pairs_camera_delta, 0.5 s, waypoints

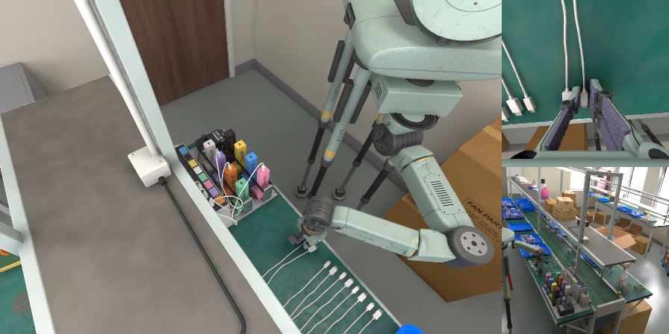R 191 266 926, -1 58 82, -50 -71 49, 16. Base. Camera 928, 0 -57 -82

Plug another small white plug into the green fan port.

position x=+0 y=+0 z=+0 grip=-16 | base forward=+0 left=+0 turn_left=+0.0
